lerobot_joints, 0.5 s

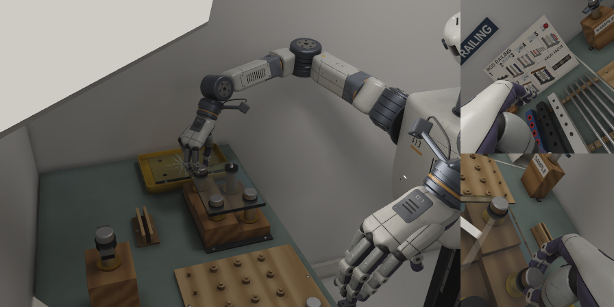R joints 120 73 -123 97 111 -50 -22, 553 -369 923, -1 0 -100, 79 62 0, 26, tips 15 25 124, 24 67 126, 6 66 125, -10 41 57, -22 41 52. L joints 106 68 -62 116 87 -101 46, 460 305 1135, 0 0 -100, -100 0 0, 96, tips 15 12 123, 21 -106 124, 4 -106 125, -13 -107 122, -28 -104 102. Torso joints 593. Base. Camera 798 692 1596, -26 -83 -50, -96 30 0
{"right_j1.pos": 120.0, "right_j2.pos": 72.7, "right_j3.pos": -122.7, "right_j4.pos": 97.1, "right_j5.pos": 111.3, "right_j6.pos": -50.4, "right_j7.pos": -21.8, "right_grip.pos": 27, "right_thumb_x.pos": 14.8, "right_thumb_y.pos": 25.4, "right_thumb_z.pos": 124.3, "right_index_x.pos": 24.2, "right_index_y.pos": 66.9, "right_index_z.pos": 125.7, "right_middle_x.pos": 5.9, "right_middle_y.pos": 66.3, "right_middle_z.pos": 124.8, "right_ring_x.pos": -10.2, "right_ring_y.pos": 41.3, "right_ring_z.pos": 56.5, "right_little_x.pos": -21.7, "right_little_y.pos": 41.0, "right_little_z.pos": 51.5, "left_j1.pos": 106.4, "left_j2.pos": 68.0, "left_j3.pos": -62.4, "left_j4.pos": 116.3, "left_j5.pos": 86.9, "left_j6.pos": -100.8, "left_j7.pos": 46.2, "left_grip.pos": 100, "left_thumb_x.pos": 15.1, "left_thumb_y.pos": 12.0, "left_thumb_z.pos": 123.1, "left_index_x.pos": 21.1, "left_index_y.pos": -105.7, "left_index_z.pos": 124.2, "left_middle_x.pos": 4.0, "left_middle_y.pos": -106.2, "left_middle_z.pos": 125.3, "left_ring_x.pos": -12.5, "left_ring_y.pos": -106.9, "left_ring_z.pos": 121.5, "left_little_x.pos": -28.1, "left_little_y.pos": -104.4, "left_little_z.pos": 102.2, "t1.pos": 593.2, "forward.pos": 0.0, "left.pos": 0.0, "turn_left.pos": 0.0}

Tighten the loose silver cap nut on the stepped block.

{"right_j1.pos": 116.5, "right_j2.pos": 72.2, "right_j3.pos": -116.8, "right_j4.pos": 112.1, "right_j5.pos": 66.5, "right_j6.pos": -62.8, "right_j7.pos": 56.9, "right_grip.pos": 12, "right_thumb_x.pos": 19.1, "right_thumb_y.pos": 42.5, "right_thumb_z.pos": 119.4, "right_index_x.pos": 22.8, "right_index_y.pos": 57.4, "right_index_z.pos": 123.3, "right_middle_x.pos": 6.0, "right_middle_y.pos": 59.6, "right_middle_z.pos": 122.6, "right_ring_x.pos": -10.3, "right_ring_y.pos": 42.4, "right_ring_z.pos": 56.0, "right_little_x.pos": -21.3, "right_little_y.pos": 41.1, "right_little_z.pos": 51.4, "left_j1.pos": 106.3, "left_j2.pos": 68.2, "left_j3.pos": -62.4, "left_j4.pos": 116.3, "left_j5.pos": 86.9, "left_j6.pos": -100.7, "left_j7.pos": 46.0, "left_grip.pos": 100, "left_thumb_x.pos": 15.1, "left_thumb_y.pos": 12.0, "left_thumb_z.pos": 123.1, "left_index_x.pos": 21.1, "left_index_y.pos": -105.7, "left_index_z.pos": 124.2, "left_middle_x.pos": 4.0, "left_middle_y.pos": -106.2, "left_middle_z.pos": 125.3, "left_ring_x.pos": -12.5, "left_ring_y.pos": -106.9, "left_ring_z.pos": 121.5, "left_little_x.pos": -28.1, "left_little_y.pos": -104.4, "left_little_z.pos": 102.2, "t1.pos": 593.6, "forward.pos": 0.0, "left.pos": 0.1, "turn_left.pos": 0.0}
